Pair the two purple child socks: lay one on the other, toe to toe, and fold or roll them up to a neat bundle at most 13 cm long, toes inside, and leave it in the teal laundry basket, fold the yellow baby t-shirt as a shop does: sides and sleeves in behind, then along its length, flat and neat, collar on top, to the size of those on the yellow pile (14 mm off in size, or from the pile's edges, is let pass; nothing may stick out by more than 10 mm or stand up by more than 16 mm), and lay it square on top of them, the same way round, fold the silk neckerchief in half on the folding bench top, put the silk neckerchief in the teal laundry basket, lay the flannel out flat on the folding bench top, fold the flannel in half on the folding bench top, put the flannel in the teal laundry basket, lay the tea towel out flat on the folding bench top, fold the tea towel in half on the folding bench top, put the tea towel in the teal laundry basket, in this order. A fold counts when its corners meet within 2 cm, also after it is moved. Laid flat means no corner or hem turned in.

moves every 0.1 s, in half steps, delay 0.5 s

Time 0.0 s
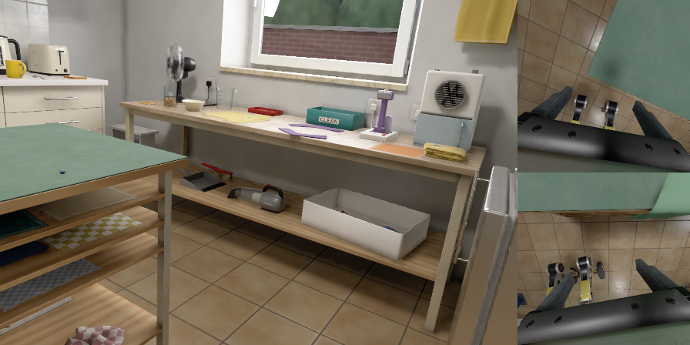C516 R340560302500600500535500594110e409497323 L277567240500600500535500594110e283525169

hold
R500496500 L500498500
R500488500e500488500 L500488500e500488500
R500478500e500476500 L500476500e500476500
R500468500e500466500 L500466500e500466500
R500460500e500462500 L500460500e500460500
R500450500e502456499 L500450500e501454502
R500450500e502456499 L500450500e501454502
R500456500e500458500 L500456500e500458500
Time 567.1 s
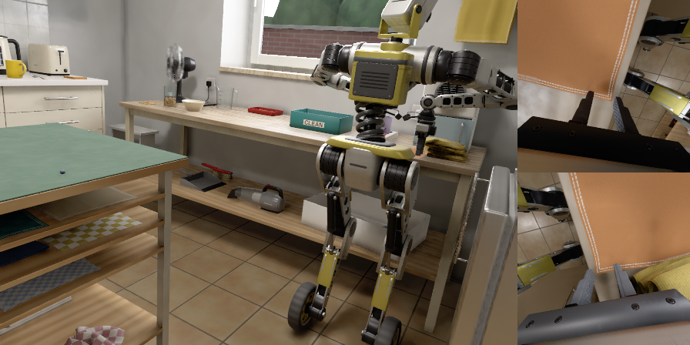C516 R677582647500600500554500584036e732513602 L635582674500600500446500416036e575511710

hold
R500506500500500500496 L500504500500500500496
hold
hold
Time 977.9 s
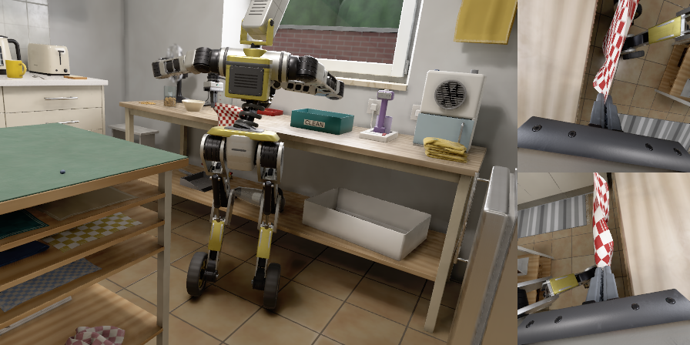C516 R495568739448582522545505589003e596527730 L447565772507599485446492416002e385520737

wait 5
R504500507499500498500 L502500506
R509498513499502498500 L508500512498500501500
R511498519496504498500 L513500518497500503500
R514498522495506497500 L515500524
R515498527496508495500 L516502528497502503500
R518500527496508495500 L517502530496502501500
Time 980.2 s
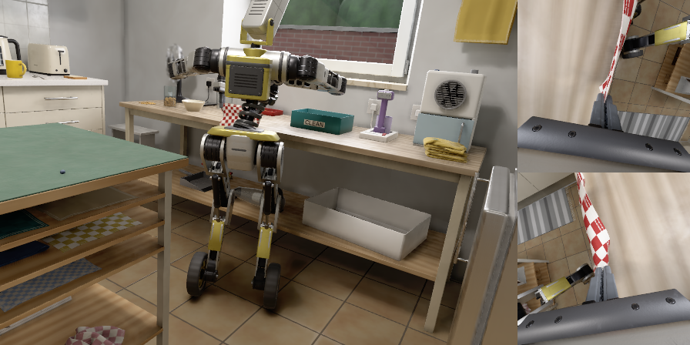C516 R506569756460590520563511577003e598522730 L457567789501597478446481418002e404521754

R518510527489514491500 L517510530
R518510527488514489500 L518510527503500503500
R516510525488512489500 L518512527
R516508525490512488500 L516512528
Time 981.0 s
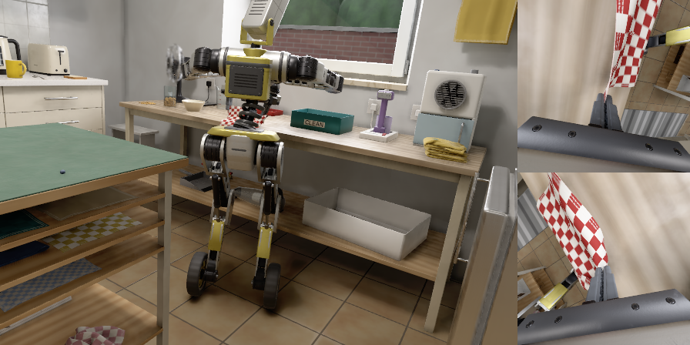C516 R514573768476597511579513559003e593520735 L465572802496597478447479418002e419521761

R516508525494510492500 L516512525
R515510524495508494500 L515512527503500500500
R516510525496508493500 L516512528504500502500
R519512526496508493500 L516512528504500502500
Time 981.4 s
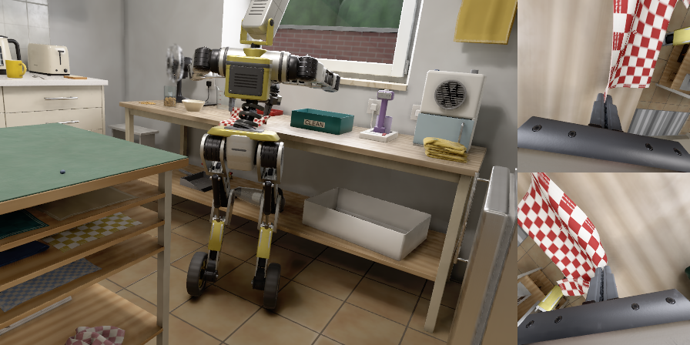C516 R517574773483598506584511553003e590518737 L469574807495597478446479418002e427520763

R518510527495508494500 L518512527504500502500
R516510525496508495500 L515512527
R514508522498506494500 L514510525503500500500
R513508518499506496500 L512508521503500500500
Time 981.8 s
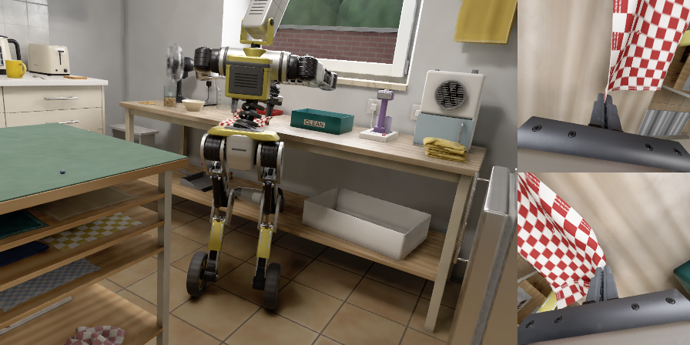C516 R521577779490599502588508546003e587518739 L472577814494598480447480418002e436520765

R509506513499504498500 L510506515504500502500
R506504508499502498500 L505504509503502500500
L501502504
R501500502
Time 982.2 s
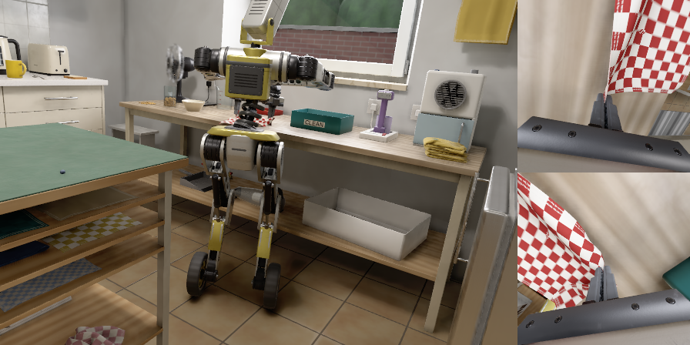C516 R524579784493600500591506541003e584518740 L475579819494598481447481417002e447518765

hold
hold
R501500504 L502500506503498497500
R505502509500500497500 L508502512507498496500
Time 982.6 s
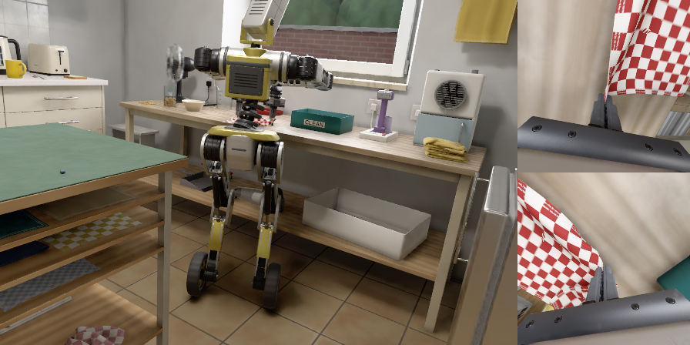C516 R526580787495600499592505539003e583518741 L477581822493598483446483417002e453518765

R508502512 L511504517510500494500
R510502515500500494500 L512504521512500492500
R510502518500500494500 L512502521512500492500
R509502516502500496500 L512502521512500492500
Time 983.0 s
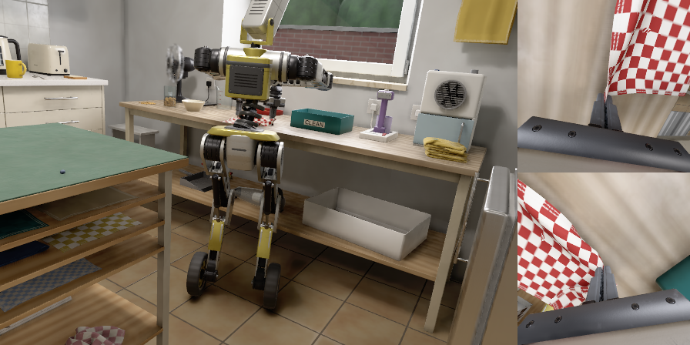C516 R526580787495600499592505539003e583518741 L478581822494599484447484417002e453518765

R508502512502500496500 L511502517510500494500
R506502508 L506502510507500496500
R503502503 L502502506
L500502503502500499500
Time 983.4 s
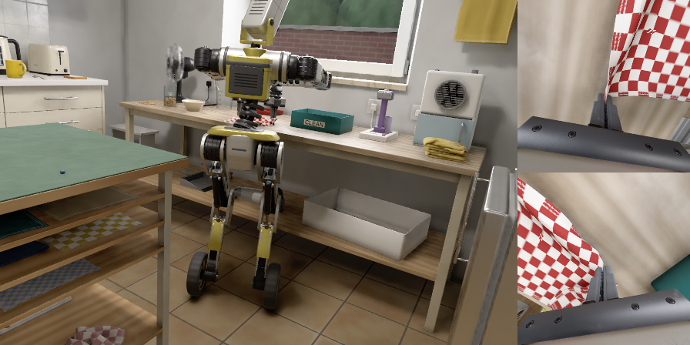C516 R528580790498600499592502539003e581518742 L480581826499600492446493416002e451518765

L501500502
hold
hold
R500500500500500500510
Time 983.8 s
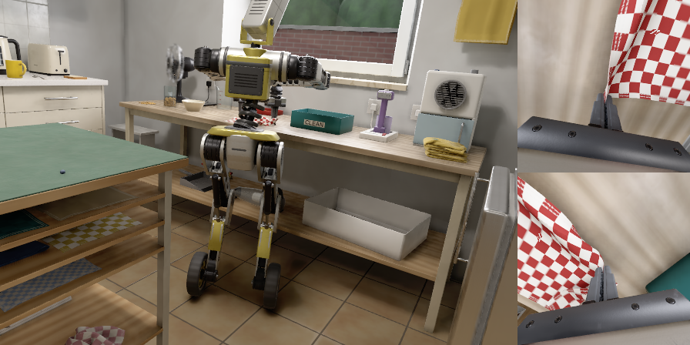C516 R529581792500600500592500539003e580518742 L482582829502600498446499416002e450519765

R500500500500500500509
hold
hold
R500500500500500500511
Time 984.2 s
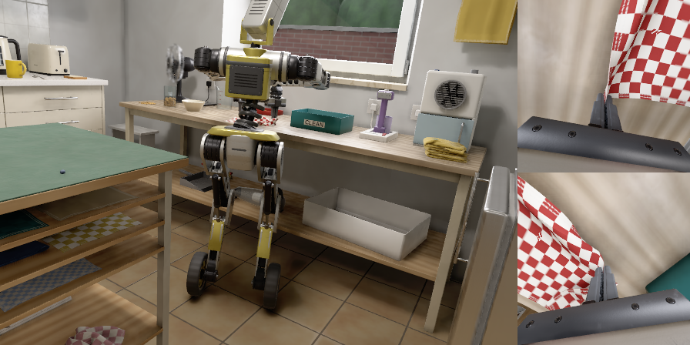C516 R529581792500600500592500539003e580518742 L482582829503600498446500416002e449519765

hold
hold
hold
hold
hold
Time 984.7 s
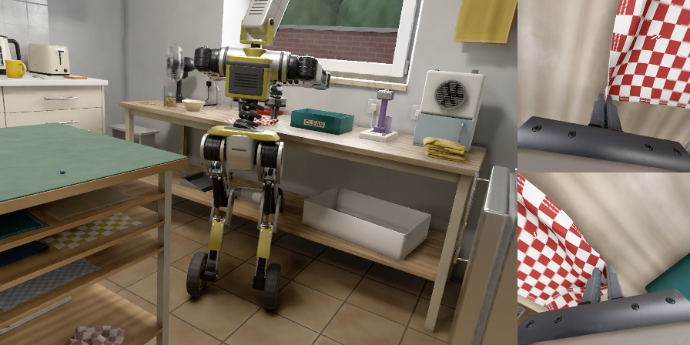C516 R529581792500600500592500539012e580518742 L482582829503600498446500416002e450519765

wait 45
R506498500
R510494502500500500503
R515490503
R517488501
R515486503
R513484502
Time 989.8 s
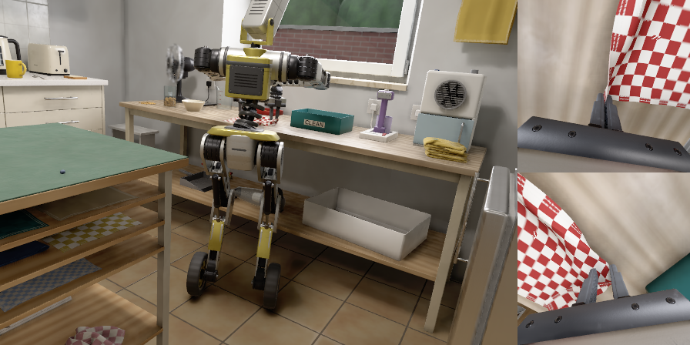C516 R529581792500600500592500539023e580518742 L482582829503600498446500416002e450519765

R504480499500504500500
R495476494500510500500
R485472489500516500500e498482504
R480468486500520500497
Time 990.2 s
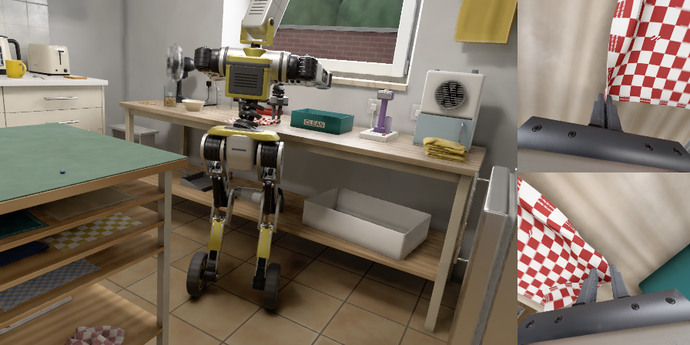C516 R532578793500600500592500539026e583517741 L482582829503600498446500416002e450519765

R479466484500524500500
R477466483500526500500
R477468483500526500500
R479470484498522501500
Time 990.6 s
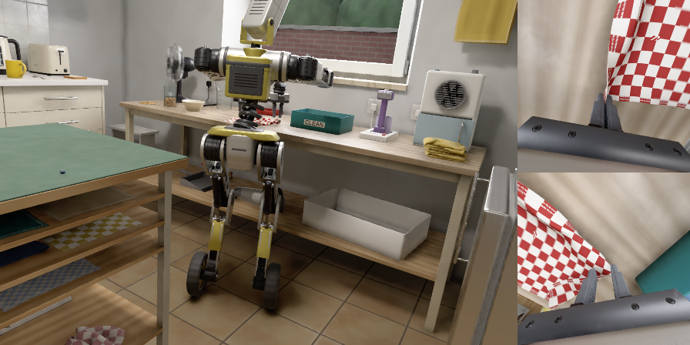C516 R532573791500600500595500532026e584514741 L482582829503600498446500416002e450519765

R484478487498518501500
R491488492499512498497
R495494497
R499498498500502500500
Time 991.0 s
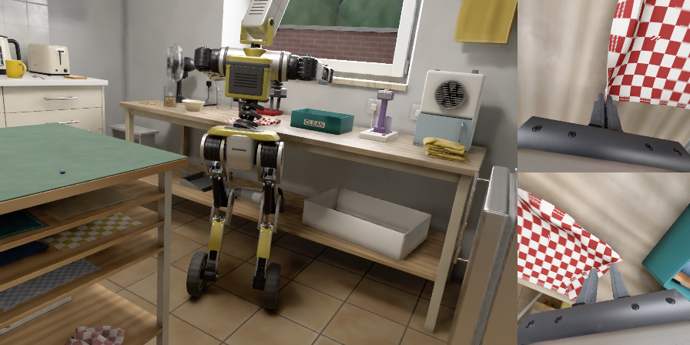C516 R527566788500600500599500514023e583511742 L482582829503600498446500416002e450519765

hold
hold
hold
hold
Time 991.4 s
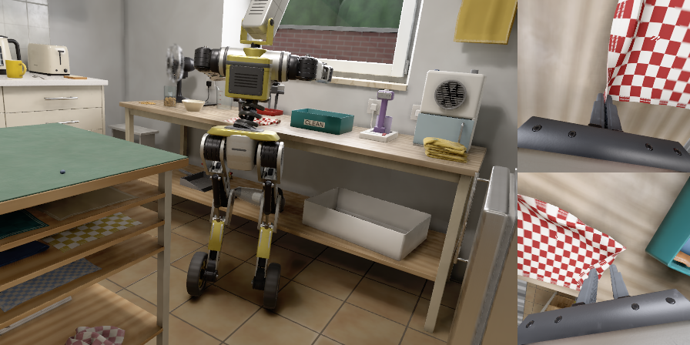C516 R525562786500600500600500505020e582510743 L482582829503600498446500416002e450519765

R486508499500496500496
R471516496500490500490
R456524495500486500500
R449530493500486500500
R447532493500486500500
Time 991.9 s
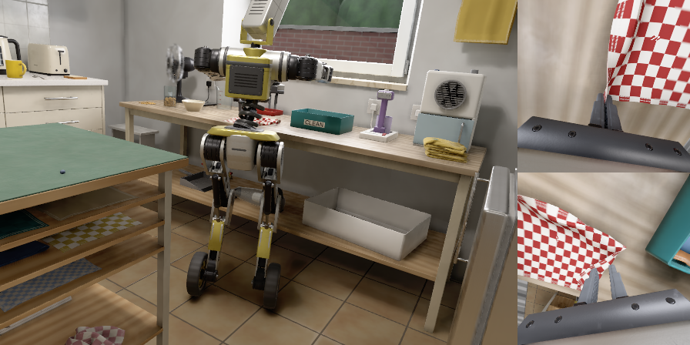C516 R525562786500600500600500505020e582510742 L482582829503600498446500416002e450519765

R448528494500486500491e459508511
R459522495500488500500
R473514496500492500500
R487508498
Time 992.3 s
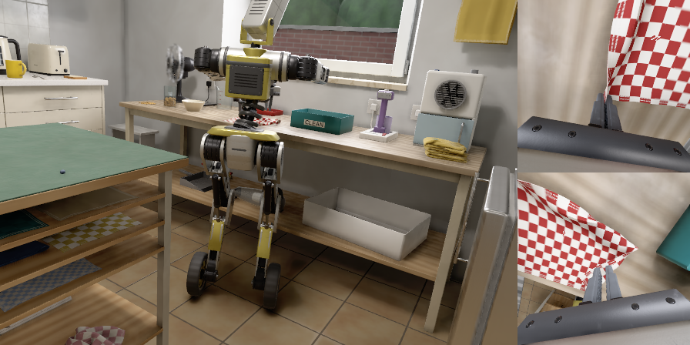C516 R516567785500600499599500513009e576512745 L482582829503600498446500416002e450519765

hold
hold
hold
R507510505
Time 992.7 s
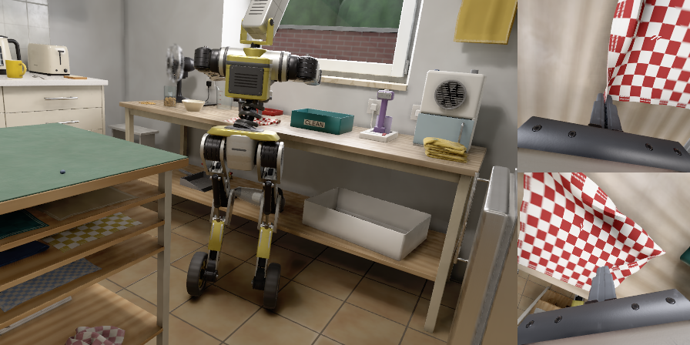C516 R507572784501600499598500522000e569514746 L482582829503600498446500416002e450519765

R513524510
R518534511
R520534512
R521530506
R520524502
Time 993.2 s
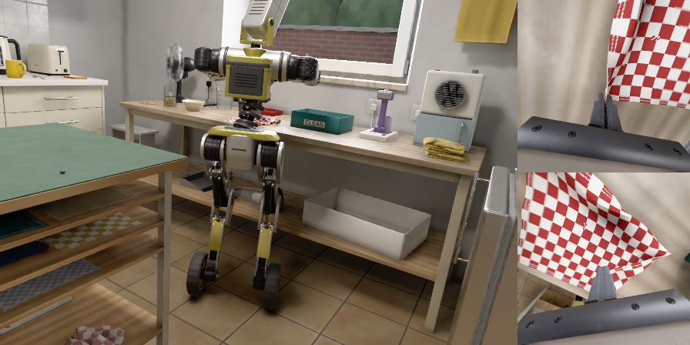C516 R507573784500600499598500522000e569515746 L482582829503600498446500416002e450519765

R519516494
R517510489
R515506484
R517502483
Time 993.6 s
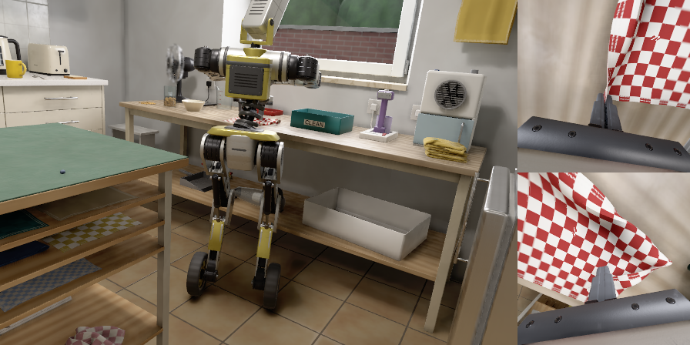C516 R512580786500600499598500522000e570518745 L482582829503600498446500416002e449519765

R516500481
R512500477
R508500475
R506500474
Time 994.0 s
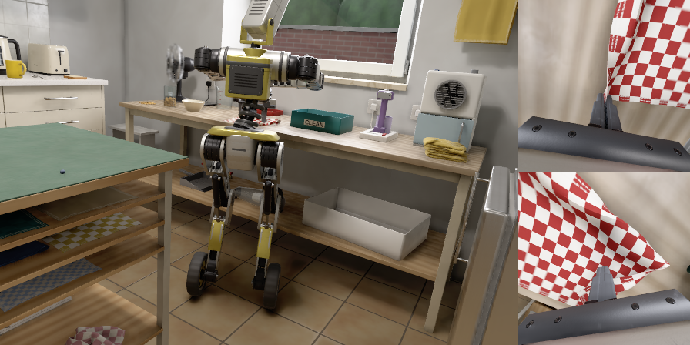C516 R515583784500600500598500522000e574520744 L482582829503600498446500416002e449519765

R505500472e515496496
R504500471e516496494
R504498471e518496493
R504498471
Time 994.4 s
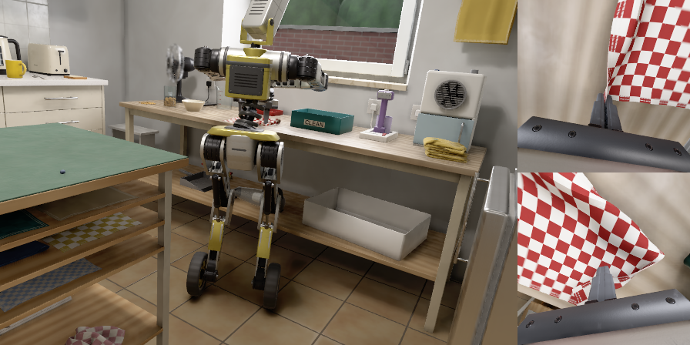C516 R518583779500600500598500522000e579520742 L482582829503600498446500416002e449519765

R507498471
R505498469
R505498469
R505498469
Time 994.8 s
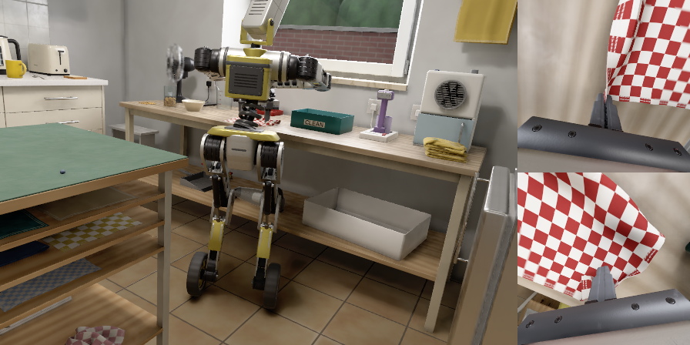C516 R519583773500600500598500522000e583519741 L482582829503600498446500416002e449519765

R507498471
R509498471
R509498471
R509496471
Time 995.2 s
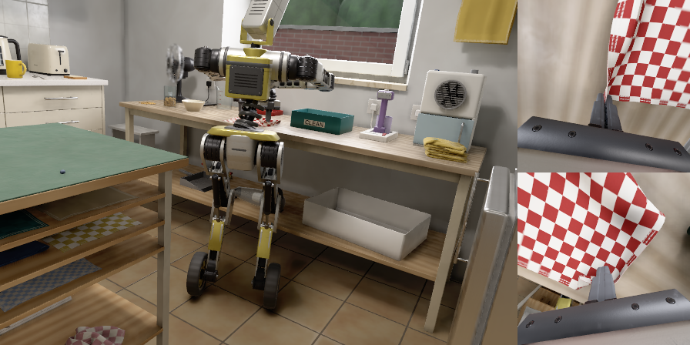C516 R520582766500600500598500522000e586519739 L482582829503600498446500416002e449519765

R512496474
R513494478
R514492480
R516486481
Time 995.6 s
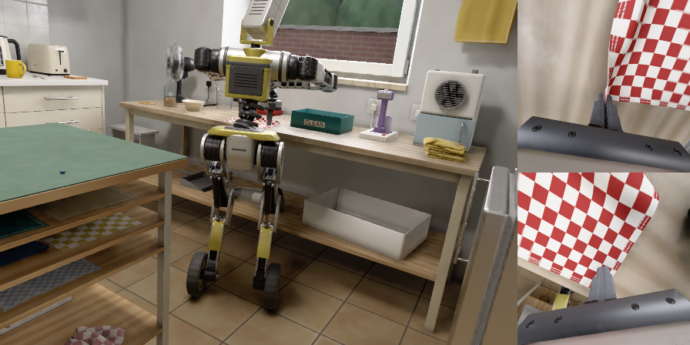C516 R522582759500600500598500522000e590520737 L482582829503600498446500416002e449519765

R514482486
R509478492500498500500
R501472504500494500500
R496466517500490500500
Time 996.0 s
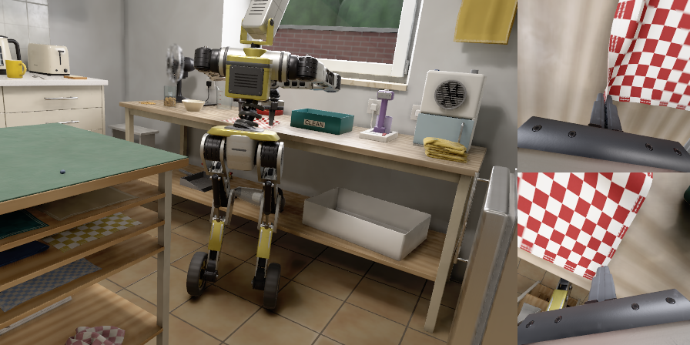C516 R525580754500600500598500522000e593519735 L482582829503600498446500416002e449519765

R489460530500484500500e485470516
R484454543500480500500
R484454545500476500500
R484458543500476500500
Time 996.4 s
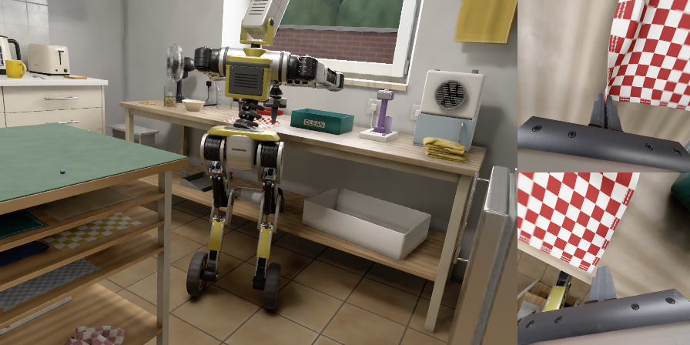C516 R526576754500600500597500524000e596517734 L482582829503600498446500416002e449519765

R487468534500482500500
R491478526500488500500
R496490514
hold
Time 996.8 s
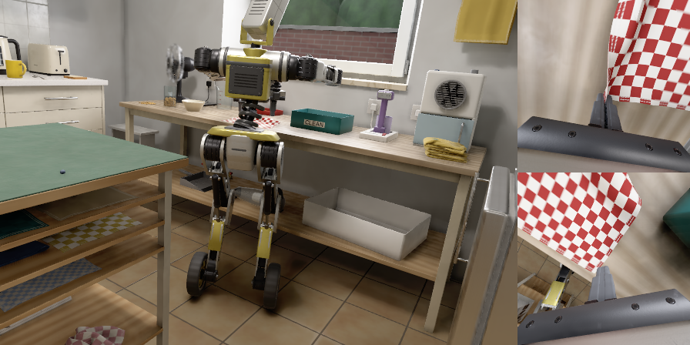C516 R524566762500600500593500537000e591511737 L482582829503600498446500416002e449519765

hold
L500502497
L499504496
hold
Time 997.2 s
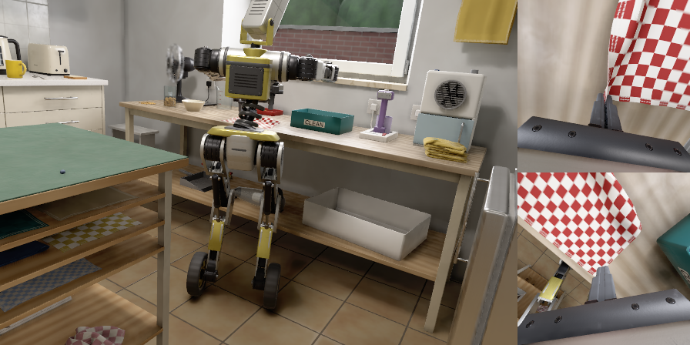C516 R522561767500600500589500546000e588508740 L482582829503600498446500416002e449519765

L497504497500500500510
R500500500 L499504498500500500508
hold
hold
L503498500500500500512
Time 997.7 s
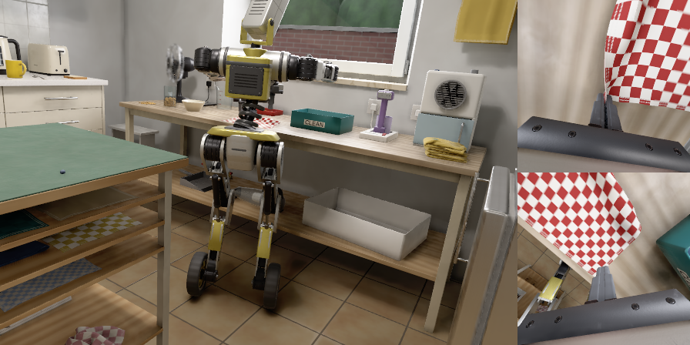C516 R522561767500600500589500546000e588508740 L482582828503600498446500416002e448519765

L501500502
L503500503500500500506
L504500507502500499500
L505498512505500496500
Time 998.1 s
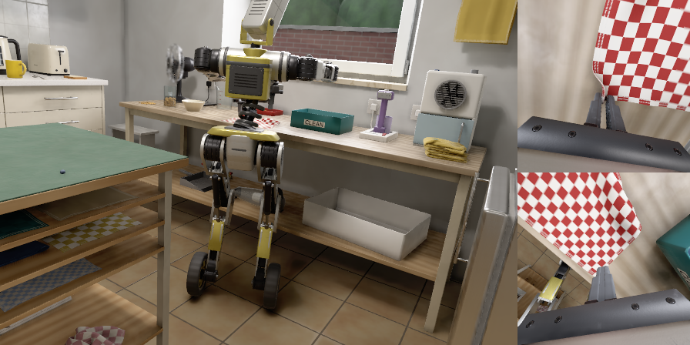C516 R522561767500600500589500546000e588508740 L482582828503600498446500416010e447520765

L507496518509500495500
L508494522512500492500
L508492519512500492500
L506492516510500494504
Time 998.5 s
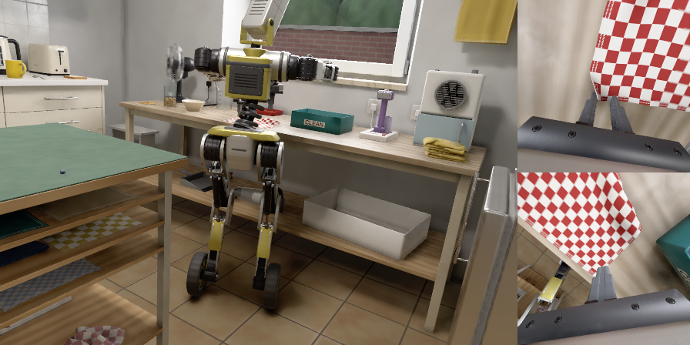C516 R522561767500600500589500546000e588508740 L482582829503600499446501416024e449519765

L503488510506498495500
L504482505505496496506
L504474502505496496500
L502468499503494497511
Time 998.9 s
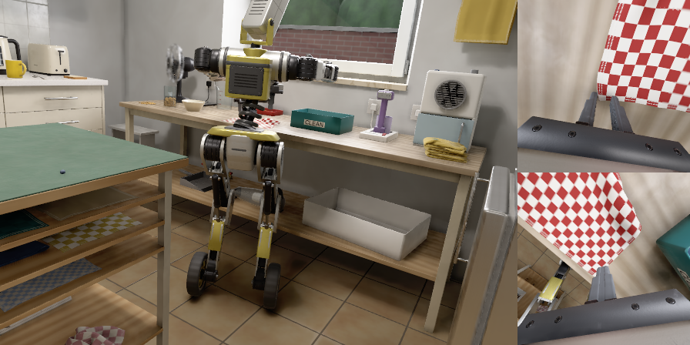C516 R522561767500600500589500546000e588508740 L484581832507600505447508416024e447519765

L499464490499492498500
L497462481497490500508
L495458470496488501500
L491454458496486501508
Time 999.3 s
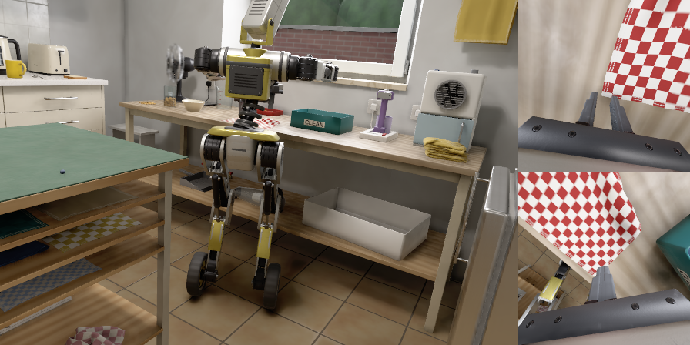C516 R522561767500600500589500546000e588508740 L485578834511599510448514416024e444519765

L489452449494486500500
L489454447493484501506
L490458448493484501500
L492462454494488502503
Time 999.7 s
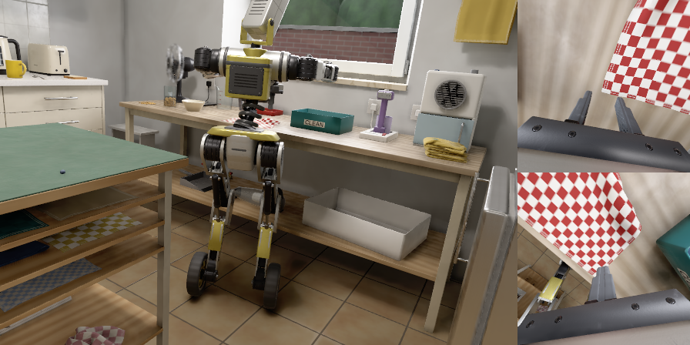C516 R522561767500600500589500546000e588508740 L484569830510599510455514412043e437516766

L491474465494492502500
L495484475496494501500
L498492488
L500496497
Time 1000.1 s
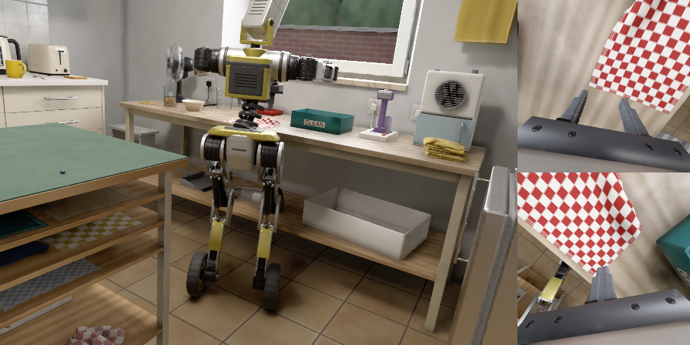C516 R522561767500600500589500546000e588508740 L482560821509599508464511407057e426514765

hold
hold
hold
hold
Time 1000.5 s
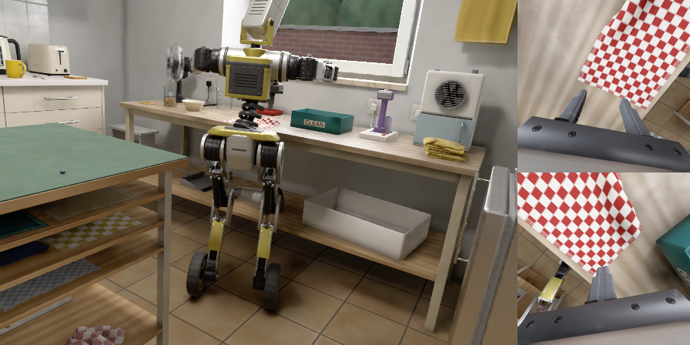C516 R522561767500600500589500546000e588508740 L481555814508600506470508405060e423512764

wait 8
R500502503500496500510 L506500500501510502500
R502506506500492500511 L514502501501520502504
R502508509500488500500 L518502503501528502500
R502508509500488500506 L520504502503534503500
R502508509500488500500 L521504503503536503500
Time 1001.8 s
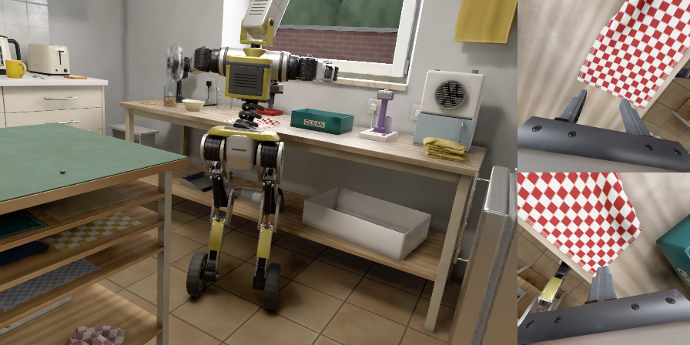C516 R522561767500600500589500546000e588508740 L481555814508600505470507405060e423512764

R503508510500488500507 L523504502503536503505
R503510510500486500500 L523502502503536503500
R502510509500486500506 L523502502504536502500
R502508509500488500500 L521504503504536502500
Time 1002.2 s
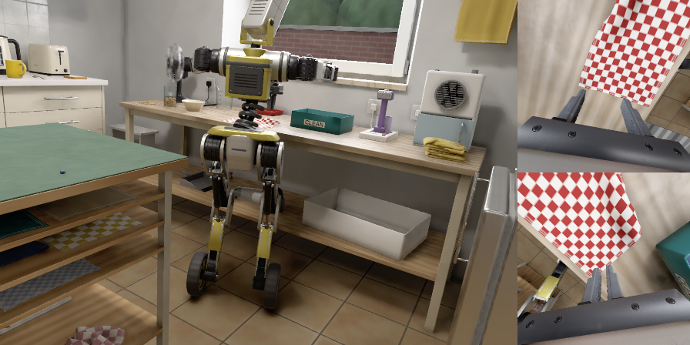C516 R522562769500600500585500553017e588509740 L484555814507600505452508413064e426512765

R501508510500488500507 L521504503503536503504
R502508512500486500500 L522502505501536504500
R503508510500486500506 L524502503503536503503
R503508510500488500500 L523504502503536503500
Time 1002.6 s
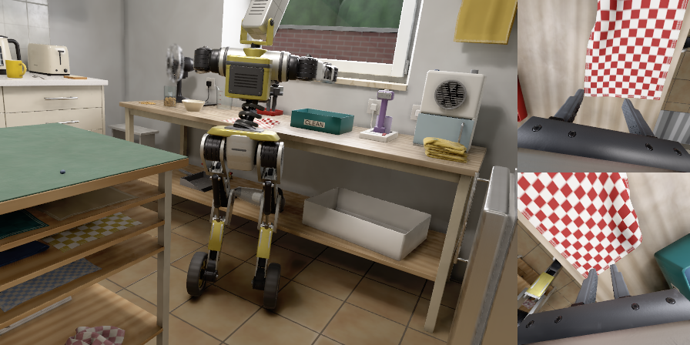C516 R523564771500600500579500561030e588510740 L489556815506600505430508429069e431511766

R502508509500488500507 L521504503503536503500
R502510509500488500500 L521502503501536502500
R503510510500488500506 L523502502501536502504
R502508512500486500500 L523504502503536503500
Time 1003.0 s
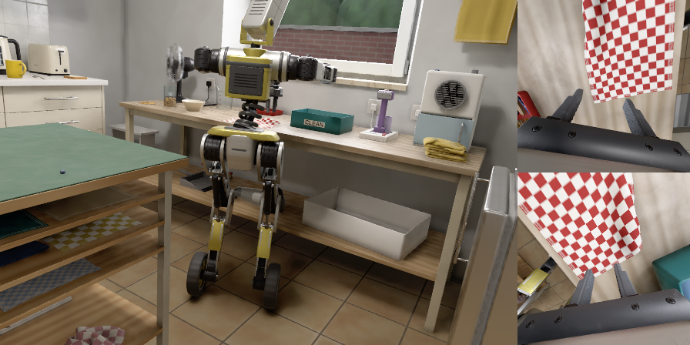C516 R523566773500600499573500568043e587511740 L494557815505600506413507451076e436511766

R502508512500486500507 L523504502503536503500
R502508509500488500500 L521504503503536503500
R502508509501488502505 L521502503503536503504
R502508509501488502500 L520502502503534503500
